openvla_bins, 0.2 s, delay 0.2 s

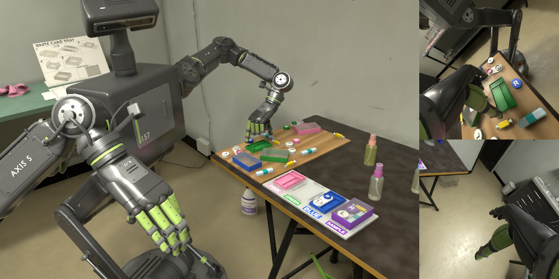R -89 150 553, 8 89 44, 84 17 -51, 96, tips 15 -12 123, 21 106 124, 4 106 125, -13 107 122, -28 104 102. L 189 -13 1261, 9 90 43, 87 -28 40, 67, tips 15 9 124, 15 -103 125, 6 -43 74, -10 -40 66, -22 -39 59. Base. Camera 620, -8 -89 -44

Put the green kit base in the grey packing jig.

128 128 128 128 128 128 255 128 128 128 128 128 128 128 128 128 128 128 128 128 128 128 128 128 128 128 128 128 179 128 128 128 128 128 128 128 128 128 128 128 128 128 128 128 128 128 128
